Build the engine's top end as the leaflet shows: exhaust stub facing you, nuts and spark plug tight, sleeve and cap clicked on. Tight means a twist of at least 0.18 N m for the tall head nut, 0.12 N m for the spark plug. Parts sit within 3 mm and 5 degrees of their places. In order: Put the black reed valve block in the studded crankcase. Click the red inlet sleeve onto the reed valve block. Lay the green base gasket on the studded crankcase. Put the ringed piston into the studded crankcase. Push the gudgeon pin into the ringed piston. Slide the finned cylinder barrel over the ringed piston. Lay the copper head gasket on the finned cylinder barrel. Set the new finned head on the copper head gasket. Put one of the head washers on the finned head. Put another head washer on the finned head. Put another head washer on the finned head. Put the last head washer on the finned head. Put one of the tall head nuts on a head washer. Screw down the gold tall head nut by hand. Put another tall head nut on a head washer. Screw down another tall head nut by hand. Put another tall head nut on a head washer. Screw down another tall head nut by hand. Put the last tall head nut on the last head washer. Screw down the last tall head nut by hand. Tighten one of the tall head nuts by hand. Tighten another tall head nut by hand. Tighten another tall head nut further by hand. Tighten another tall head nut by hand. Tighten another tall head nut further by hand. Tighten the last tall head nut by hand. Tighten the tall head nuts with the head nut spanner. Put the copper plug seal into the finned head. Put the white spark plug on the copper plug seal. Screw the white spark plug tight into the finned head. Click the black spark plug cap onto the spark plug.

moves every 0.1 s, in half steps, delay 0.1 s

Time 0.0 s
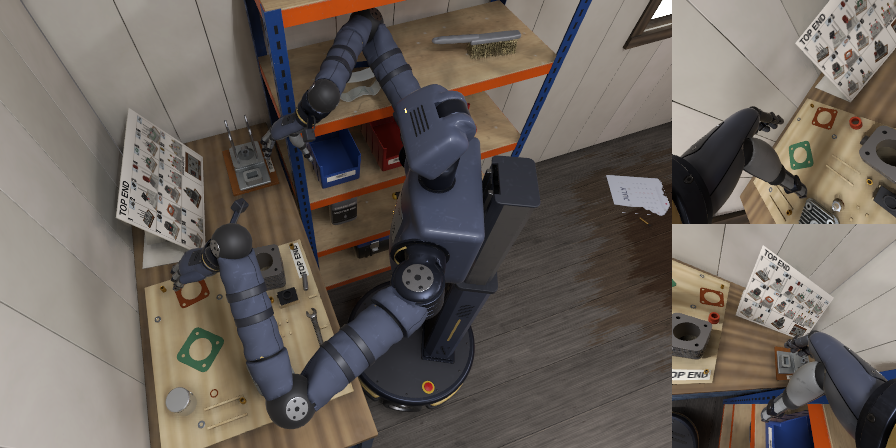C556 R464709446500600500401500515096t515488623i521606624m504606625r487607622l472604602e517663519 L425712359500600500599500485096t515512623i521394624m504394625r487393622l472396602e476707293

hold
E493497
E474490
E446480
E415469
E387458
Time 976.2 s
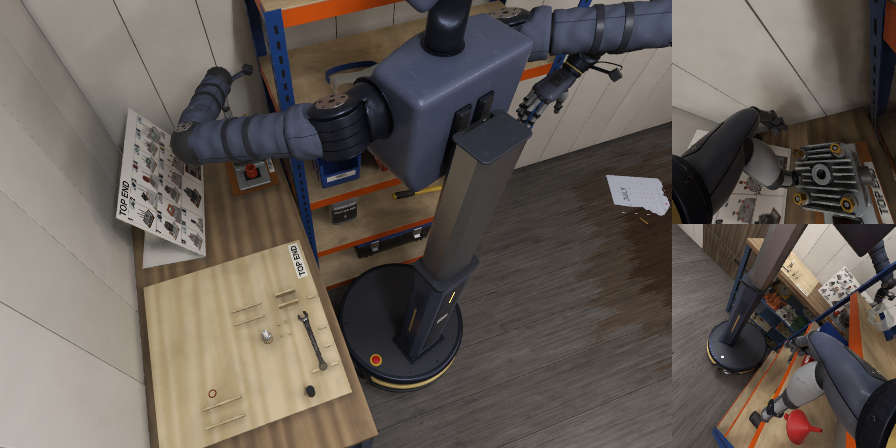C556 R647723491500600500412500452096t515488623i521606624m504606625r487607622l472604602e669623449 L404730512500600500565500424069t515495624i524411625m506411625r490459564l478461559e421663414

Lr500501501
hold
Lr500501501
Lr500500501
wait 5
Li500499500
Lt500503500i498496500m499510497
Lt500509500i495490500m499527486
Lt500513499i493487499m499541465
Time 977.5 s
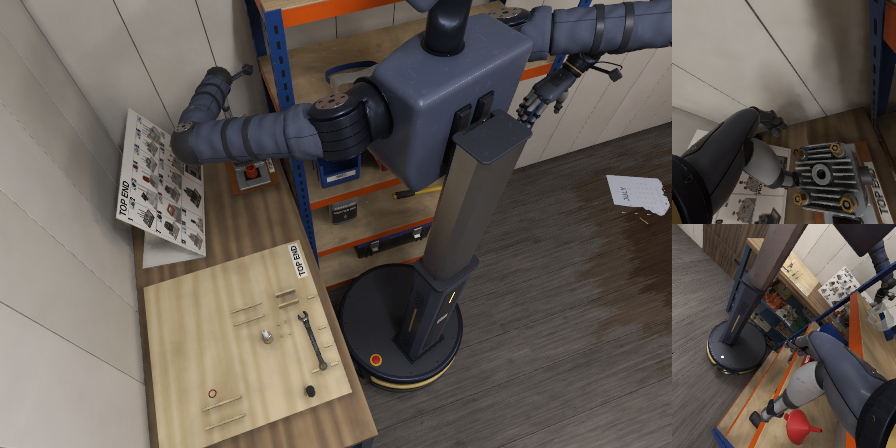C556 R647723491500600500412500452096t515488623i521606624m504606625r487607622l472604602e669623449 L404730512500600500565500424070t515497624i523408625m506418623r490460566l478461559e421663414

Lt500513498i494489498m500531459
Lt500508499i498494499m501515470
Li498498499m501504488
Lm501502493
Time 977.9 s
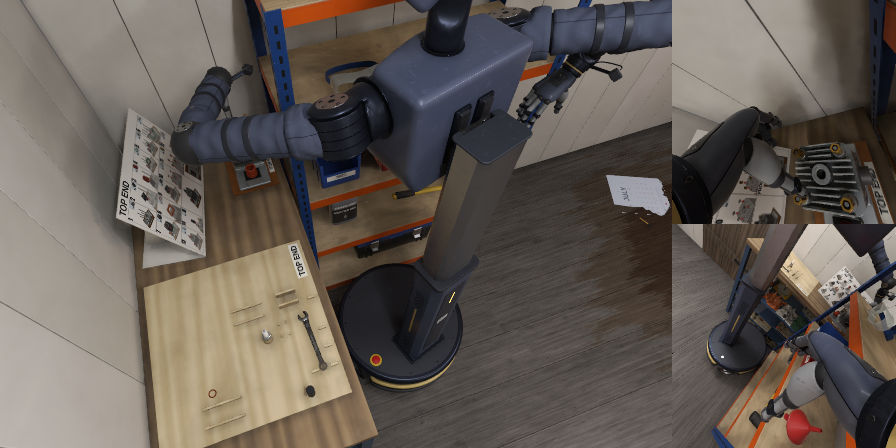C556 R647723491500600500412500452096t515488623i521606624m504606625r487607622l472604602e669623449 L404730512500600500565500424073t515512623i517394624m506455580r490460566l478461559e421663414

hold
Lt500494502i500505501
Lt500485501i500511500m500500499
Lt500485501
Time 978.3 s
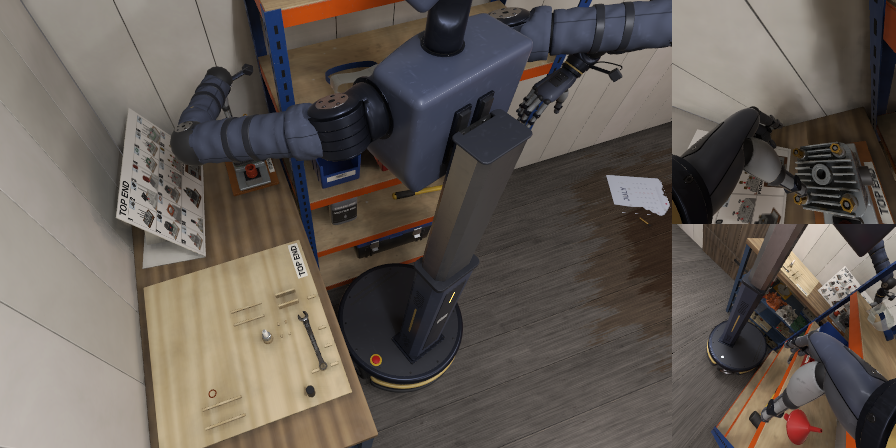C556 R647723491500600500412500452096t515488623i521606624m504606625r487607622l472604602e669623449 L404730512500600500565500424067t515511623i515401626m506457575r490460566l478461559e421663414

Lt500490500i500506499
Lt500490499i500509499
Lt500488500i500512500
Lt500489500i500511500
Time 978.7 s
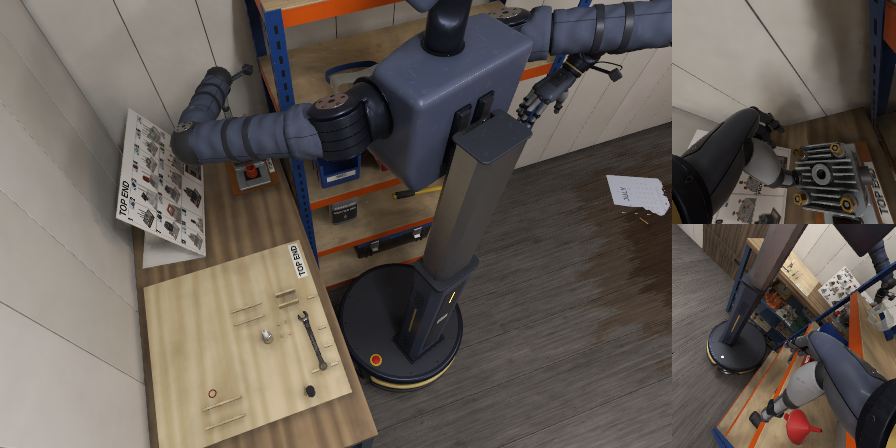C556 R647723491500600500412500452096t515488623i521606624m504606625r487607622l472604602e669623449 L404730512500600500565500424041t515492624i515415625m506457575r490460566l478461559e421663414

Lt500489500i500512500
Lt500491500i500505500
Lt500492500i500505500
Lt501492499i501512498m500500499r500500499
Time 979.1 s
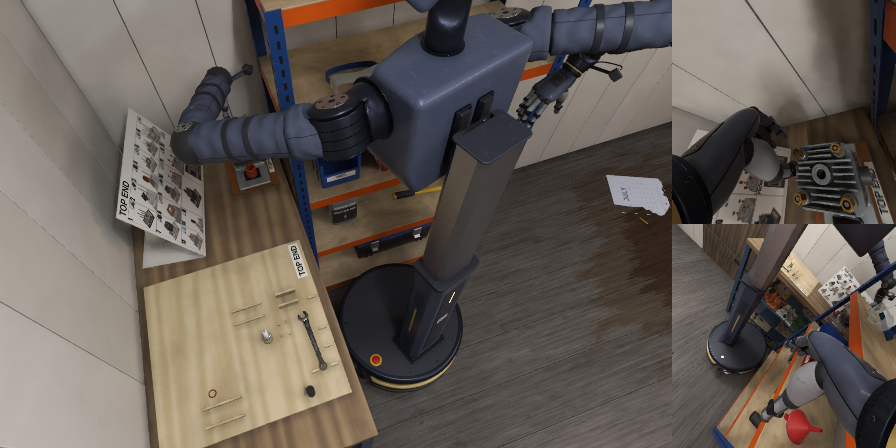C556 R647723491500600500412500452096t515488623i521606624m504606625r487607622l472604602e669623449 L404730512500600500565500424022t515479624i515427625m506457575r490460566l478461559e421663414

Lt500501500i500502500m500499500r500501500
Lt501488497i501512497m500500499r500500499
Lt499501501i499497501m500500501r500500501
Lt499502501
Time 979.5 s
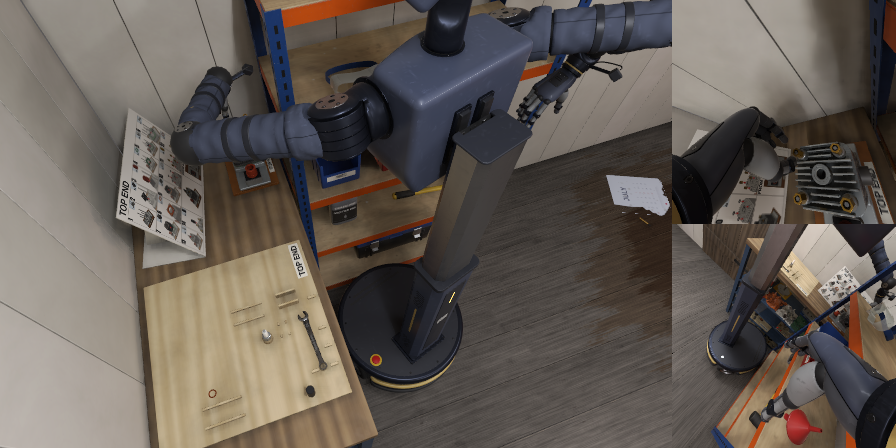C556 R647723491500600500412500452096t515488623i521606624m504606625r487607622l472604602e669623449 L404730512500600500565500424009t516471623i516437624m506456574r490460566l478461559e421663414

hold
L500500500504496499500t500502500
L500498498511488495500m500500499
L499498496519482492500
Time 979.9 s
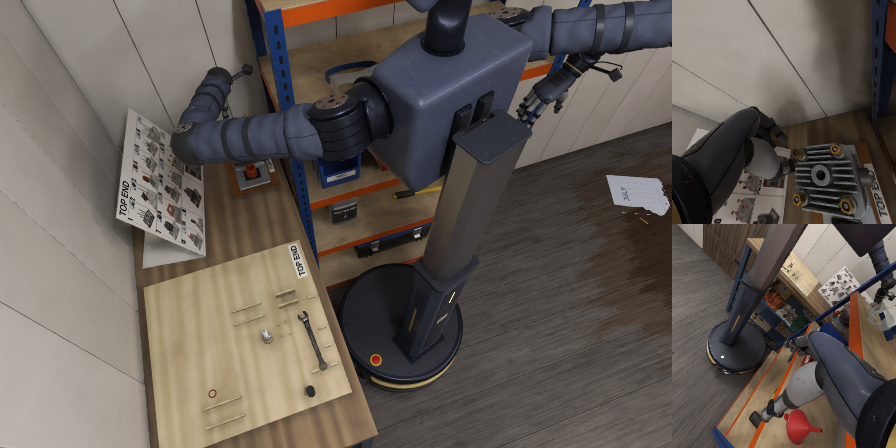C556 R647723492500600500412500452096t515488623i521606624m504606625r487607622l472604602e669623449 L404730512501600503567501426016t515475625i515432626m506456575r490460567l478461559e421663414

L499500494522478489500
L499500494524476488500
L499500496526474488500
L501500496526474488500
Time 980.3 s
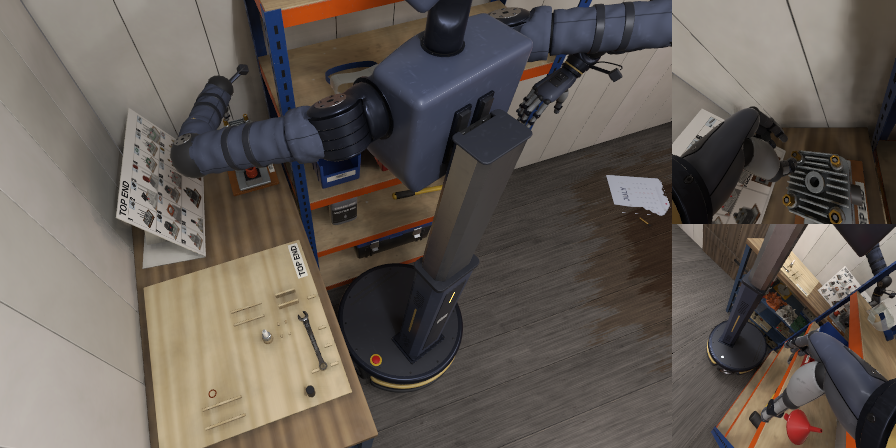C556 R647723491500600500412500452096t515488623i521606624m504606625r487607622l472604602e669623449 L404729512507598520579507439016t515475624i515431626m506456574r490460567l478461559e421666408

L503500495525476486500
L501500496524476488500e505516476
L501500496524474488500
L501500496526474488500
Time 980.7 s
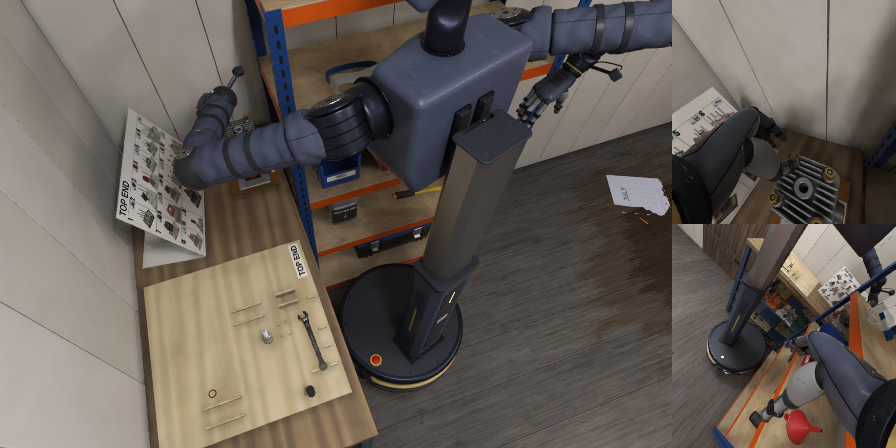C556 R647723491500600500412500452096t515488623i521606624m504606625r487607622l472604602e669623449 L404729511509591540590509457016t515475624i515431626m506456574r490460567l478461559e422670403

L501502496526476488500
L501502496524476488500
L503502495524474488500
L503502497526474488500
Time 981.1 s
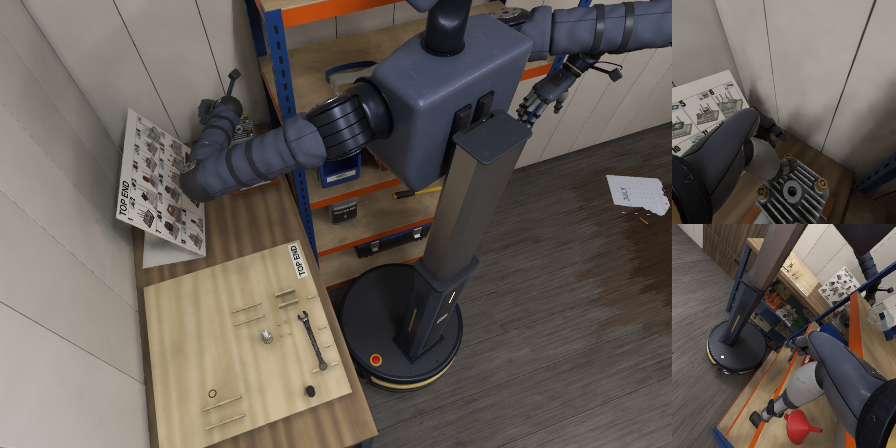C556 R647723491500600500412500452096t515488623i521606624m504606625r487607622l472604602e669623449 L404729511508581558597507476016t515475624i515431626m506456574r490460567l478461559e425676398

L503502497526474488500e512524489
L501500498522480489500
L501500498511490493500
hold
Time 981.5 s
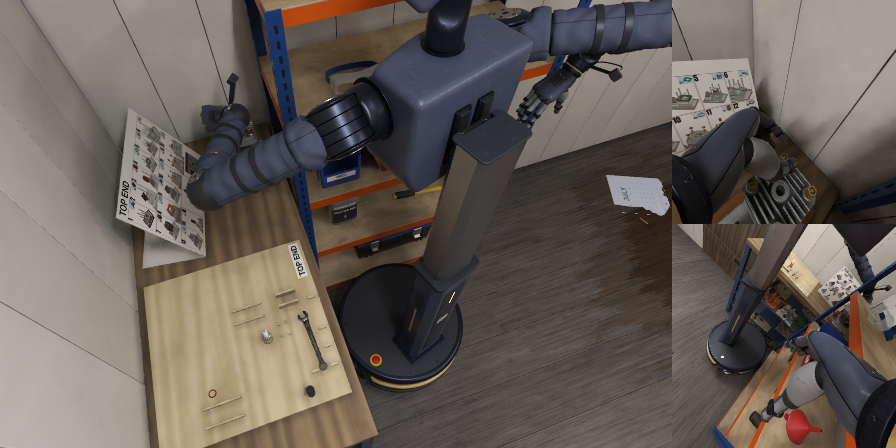C556 R647723491500600500412500452096t515488623i521606624m504606625r487607622l472604602e669624449 L405729511504570572600502494016t515475624i515431626m506456574r490460567l478461559e427681396

hold
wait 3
L500504500
L500508500502498500500
L500510500
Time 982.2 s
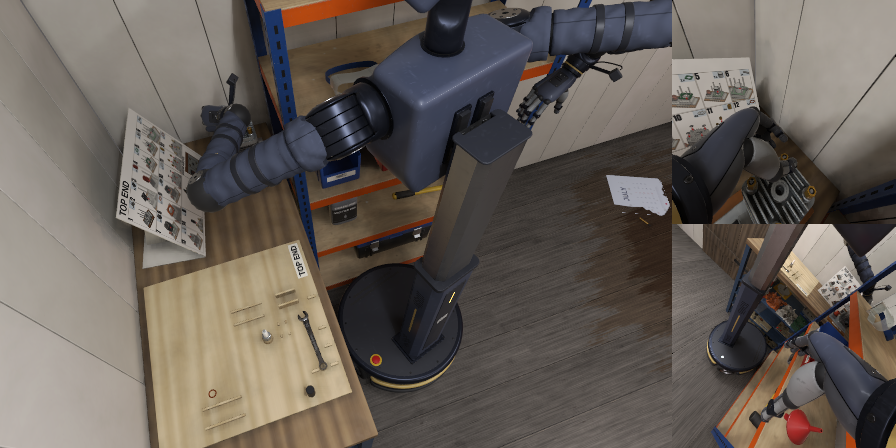C556 R647723491500600500412500452096t515488623i521606624m504606625r487607622l472604602e669623449 L405729511503570572600501494016t515475624i515431626m506456574r490460567l478461559e428681396

L500512500502498500500
L500512500
L502512500
L500512500502498500500
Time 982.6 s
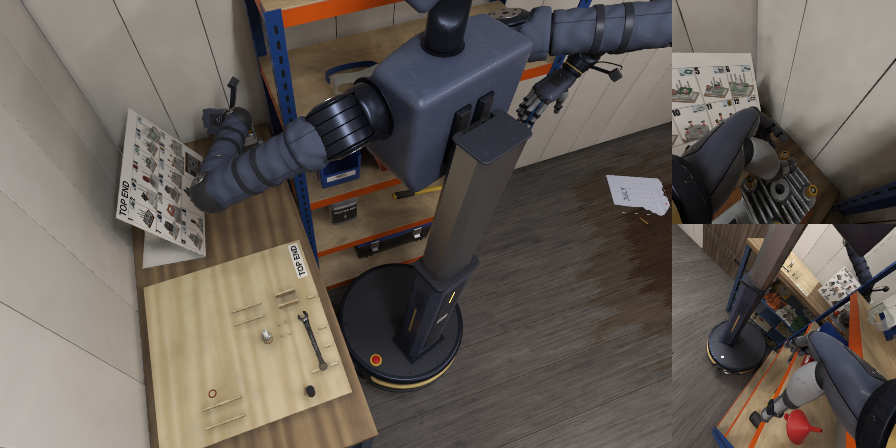C556 R647723491500600500412500452096t515488623i521606624m504606625r487607622l472604602e669623449 L405731511503569573600501495016t515475624i515431626m506456574r490460567l478461559e428683396

L500512500
L500510500
L500510500502498500500
L500512500
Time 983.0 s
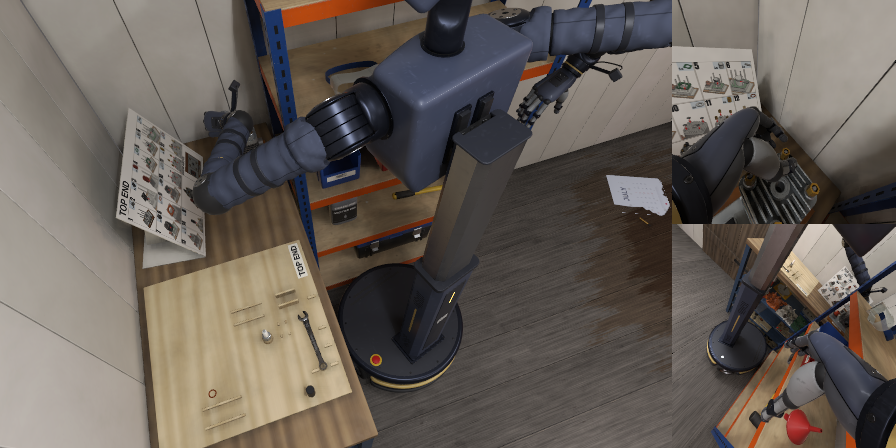C556 R647723491500600500412500452096t515488623i521606624m504606625r487607622l472604602e669623449 L405734511502568573600501496016t515475624i515431626m506456574r490460567l478461559e429685397

L500512500
L500512500502498500500
L500510500
L500506500
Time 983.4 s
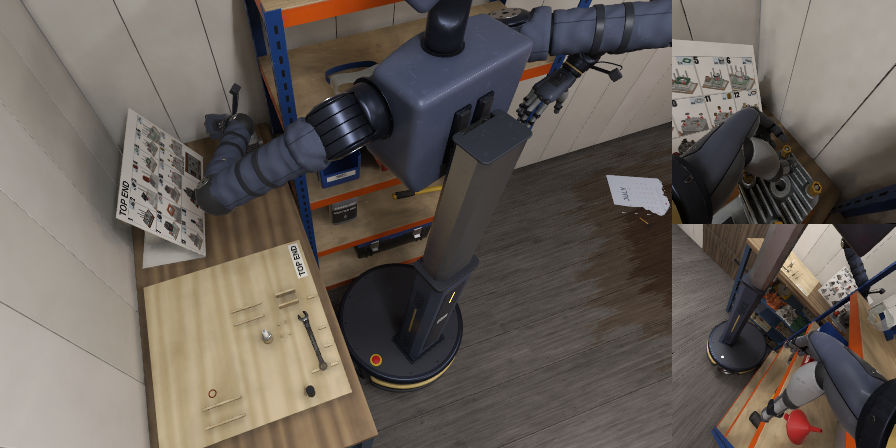C556 R647723491500600500412500452096t515488623i521606624m504606625r487607622l472604602e669623449 L405736511502567574600500497016t515475624i515431626m506456574r490460567l478461559e431687397

hold
hold
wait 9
Lt500495500i500506500
hold
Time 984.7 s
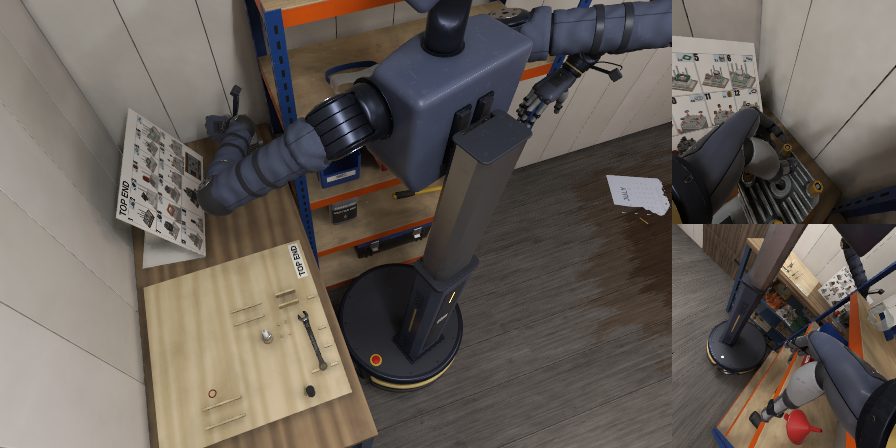C556 R647723491500600500412500452096t515488623i521606624m504606625r487607622l472604602e669623449 L405737511501567574600500498016t515475624i515431626m506456574r490460567l478461559e431687397

Lt500495500i500506500
Lt500495500i501506500
Lt500496500i501506500
Lt500495500i501506500
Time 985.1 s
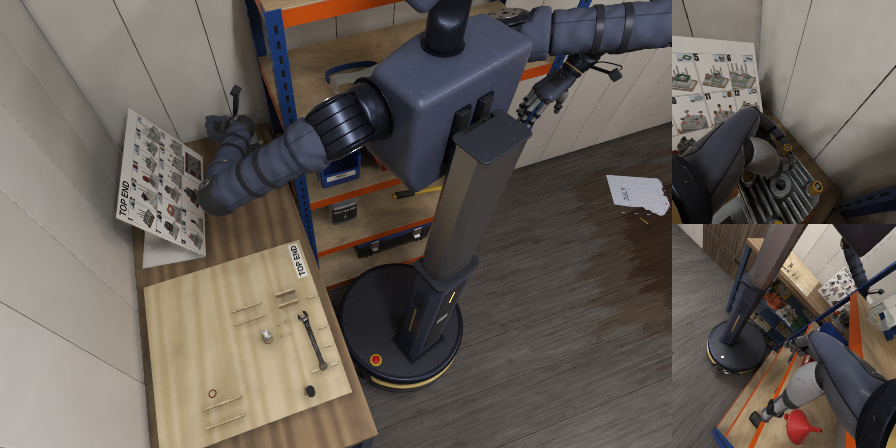C556 R647723491500600500412500452096t515488623i521606624m504606625r487607622l472604602e669623449 L405737511501567574600500498007t515469624i516439626m506457574r490460567l478461559e431687397

Lt500495500i500501500
L502500500t500499500i500504499
Lt501484494i503519492m500500499r500500498l500500499
Lt504469485i507534482m500500497r500500497l501500497
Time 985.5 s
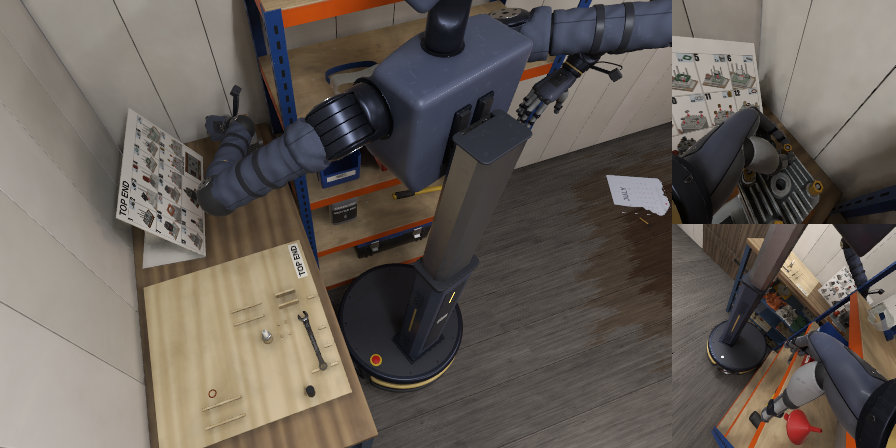C556 R647723491500600500412500452096t515488623i521606624m504606625r487607622l472604602e669623449 L405737511501567574600500498002t515466625i516441626m506457574r490460566l478461559e431687397

Lt506459476i510543472r500500497
Lt505462478i509539474m500500497r500500497l501499497
Li509538475m500500497r500500497
Lm500500497r500500497l500499498
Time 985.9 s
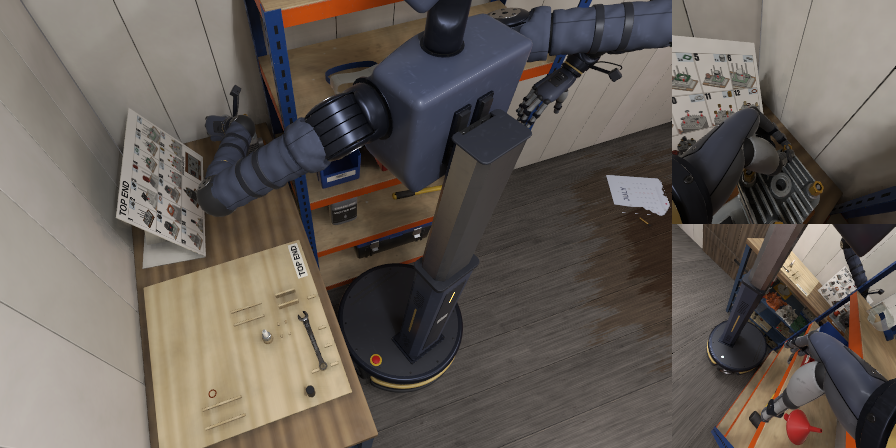C556 R647723492500600500412500452096t515488623i521606624m504606625r487607622l472604602e669623449 L405737511501567574600500498000t516461623i516446625m507456570r490460563l479460556e431687397

Lm500500497r500500497l500500498
Lm500500497r500500497l500499498
hold
Lt505464478i509539474m500500497r500499498l500499498
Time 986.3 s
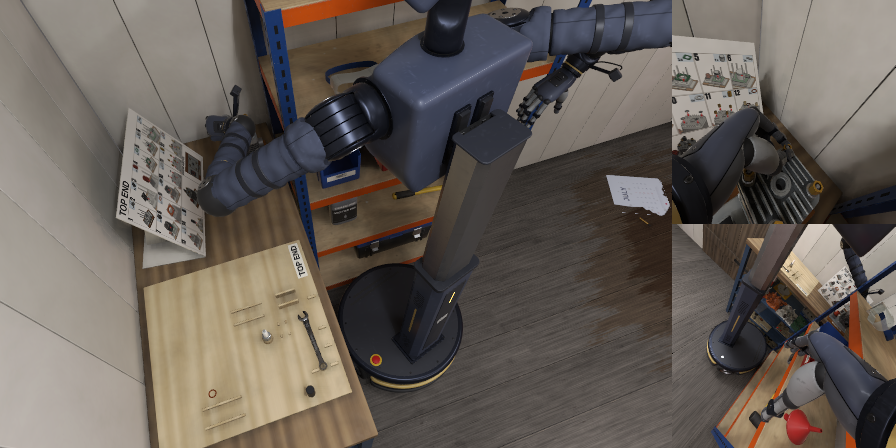C556 R647723492500600500412500452096t515488623i521606624m504606625r487607622l472604602e669623449 L405737511501567574600500498000t516461623i516445625m507456566r490460559l478459553e431687397

hold
hold
L500500500500508500500m500499498r499499499
L498500500500516500500
L498500500500518500500
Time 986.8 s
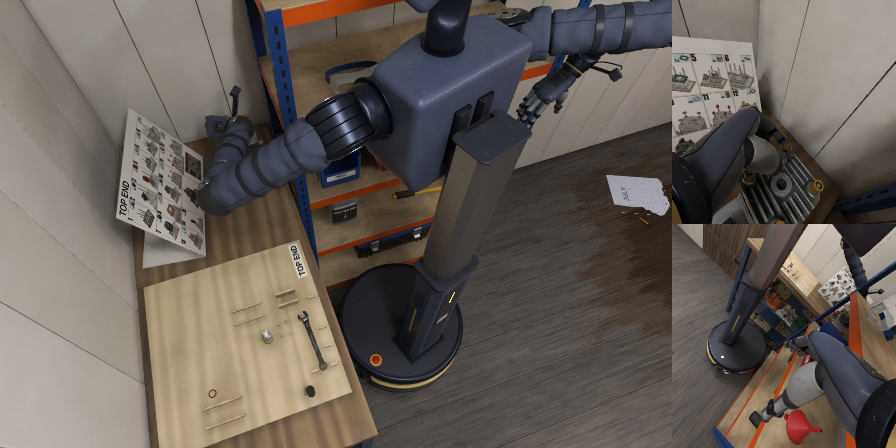C556 R647723491500600500412500452096t515488623i521606624m504606625r487607622l472604602e669623449 L405737511504567574600501494000t516462623i516444625m507455563r490459557l478459551e431687397

L498498500500518500500t505463478i509541473r500498499l501499499
L498498500
hold
hold
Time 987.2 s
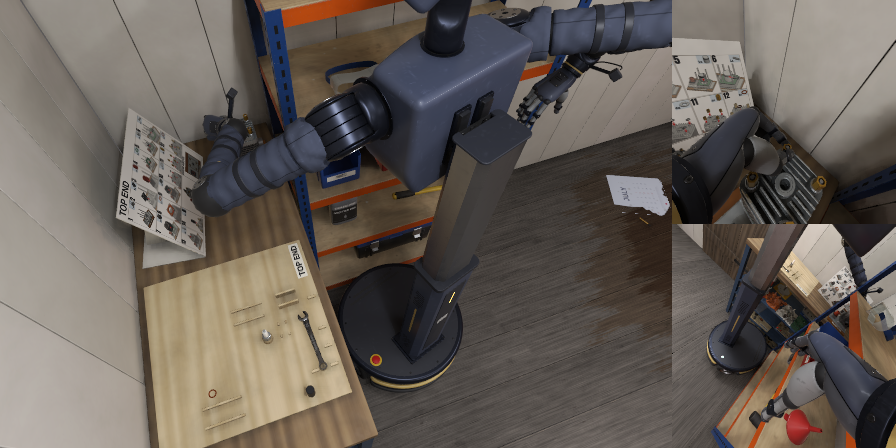C556 R647723491500600500412500452096t515488623i521606624m504606625r487607622l472604602e669623449 L405737511511567574599501485000t516461623i516444625m507455563r490457556l478458551e429684395

L498500500500510500500
L496500501500516498500
L496500501500518498500
L496500501500518500500
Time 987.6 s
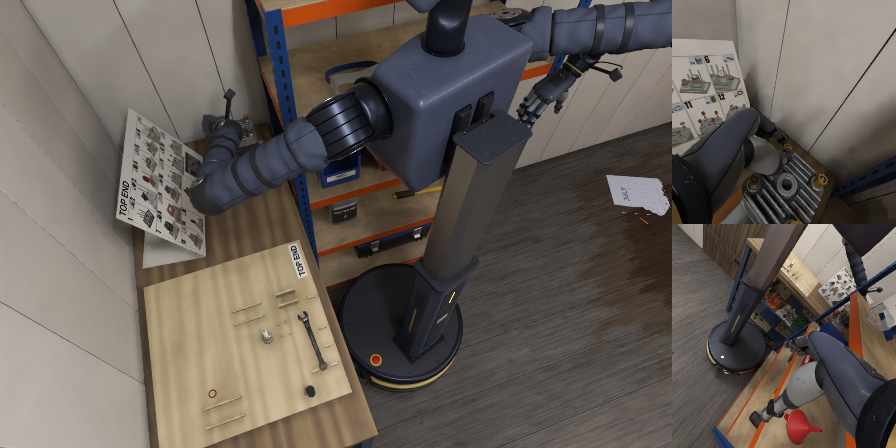C556 R647723491500600500412500452096t515488623i521606624m504606625r487607622l472604602e669623449 L405737511517567573597500477000t516462623i516443626m507455563r490457556l478458551e428683394

L498500500500512500500
hold
hold
L499500502500508500500
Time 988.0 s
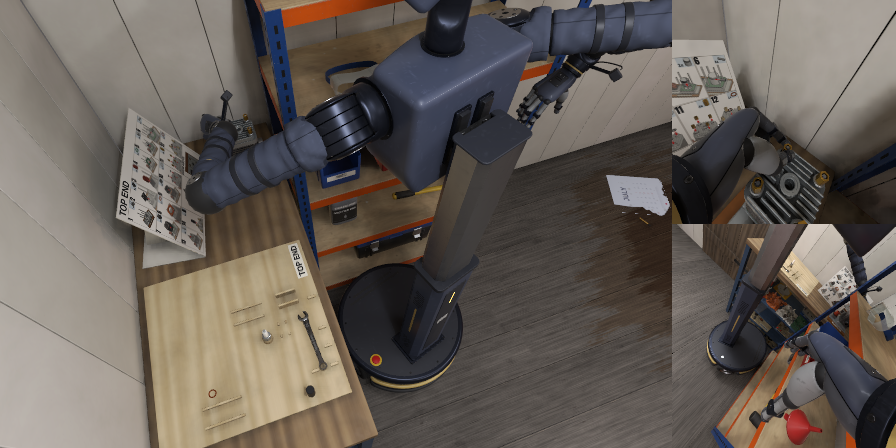C556 R647723491500600500412500452096t515488623i521606624m504606625r487607622l472604602e669623449 L405737511521567571596500471000t517461623i516445625m507455563r490457556l478458551e427680394

L499500502500516500500
L499500502500520498500
L497500503500518498500
L498500500500512500500
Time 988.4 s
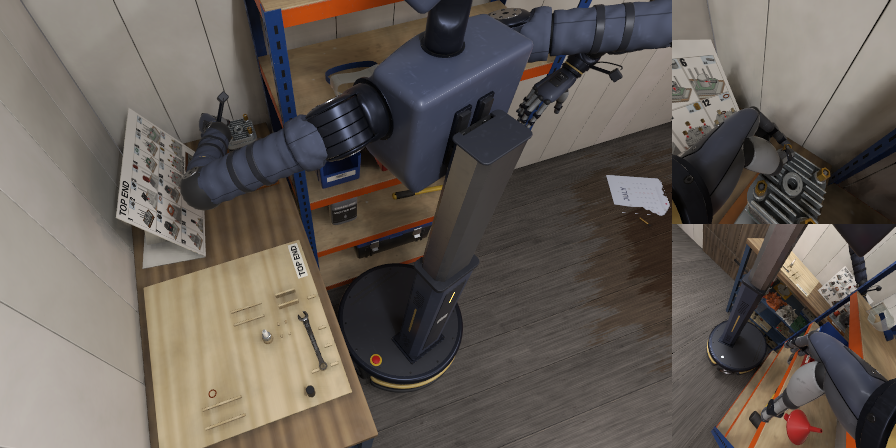C556 R647723491500600500412500452096t515488623i521606624m504606625r487607622l472604602e669623449 L405737511529567568592500461000t517461623i516445625m507455563r490457556l478458551e425677395

hold
L500500502
L500500500
hold
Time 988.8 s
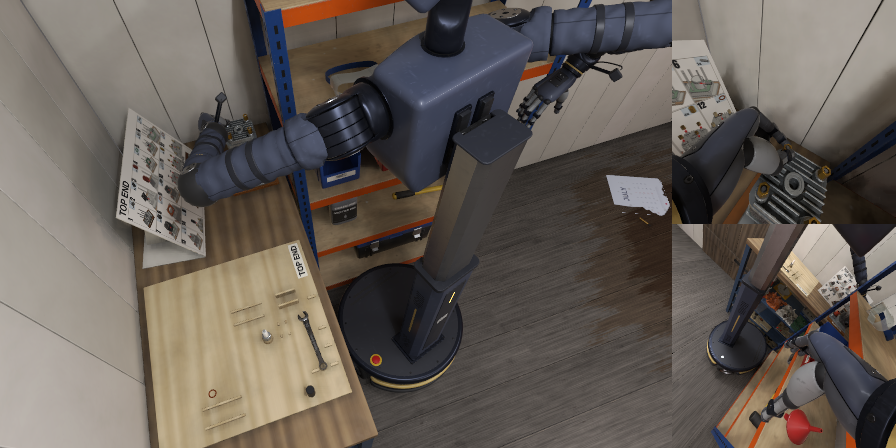C556 R647723491500600500412500452096t515488623i521606624m504606625r487607622l472604602e669623449 L405737511531567567591500458000t517462623i516444626m507455563r490457556l478458551e424675395

L500500502500508500500
L499500502500516500500
L499500502500520498500
L499500502500518498500
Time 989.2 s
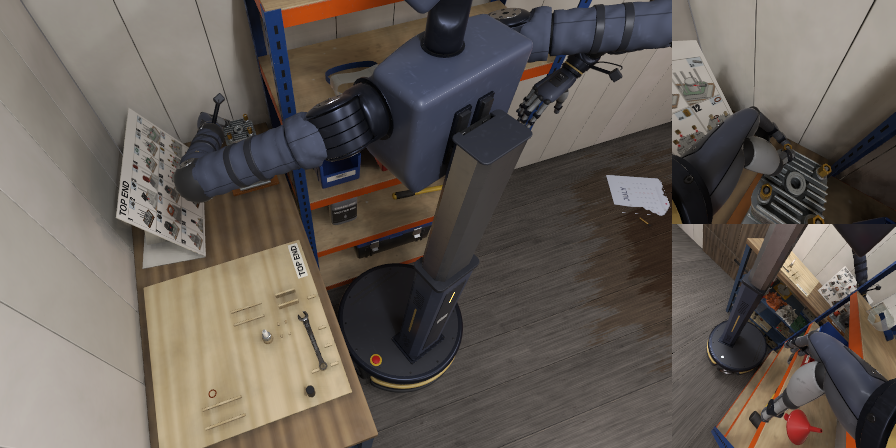C556 R647723491500600500412500452096t515488623i521606624m504606625r487607622l472604602e669623449 L404737511536567565587501451000t518461623i516445625m507455563r490457556l478458551e423673397

L499498502500510500500
hold
hold
L500500500
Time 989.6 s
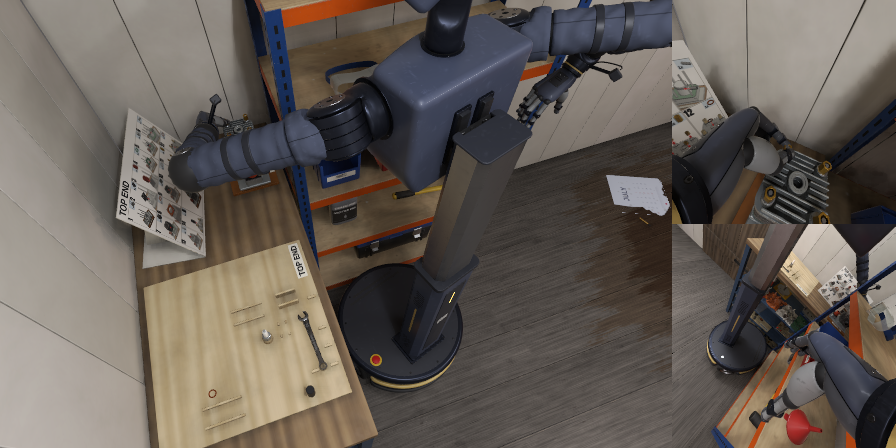C556 R647723491500600500412500452096t515488623i521606624m504606625r487607622l472604602e669623449 L404737511540567563584501446000t518461623i516446625m507455563r490457556l478458551e421668400

hold
Lt502461477
hold
hold
